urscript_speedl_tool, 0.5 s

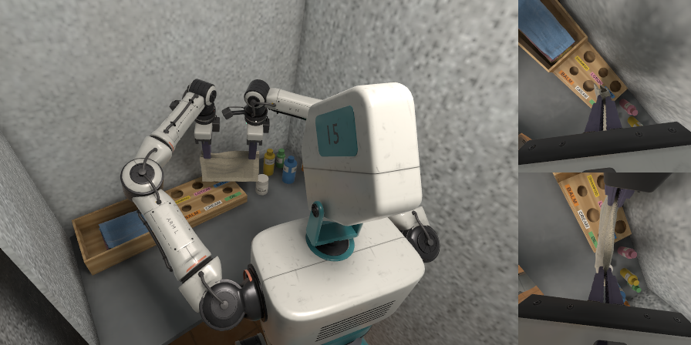R 2 633 811, -3 98 20, -2 -21 98, 5. L -152 632 807, -5 98 21, -3 -21 98, 6. Base. Camera 1666, 3 66 75, 100 -4 0

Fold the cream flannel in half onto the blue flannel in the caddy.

speedl(in_tool([0.000, 0.000, 0.000, 0.00, 0.00, 0.00]), a=5) # right
rq_move(251) # right
speedl(in_tool([0.000, -0.002, 0.000, 0.00, 0.00, 0.00]), a=5) # left
rq_move(240) # left
set_base([0.000, 0.000, 0.000])
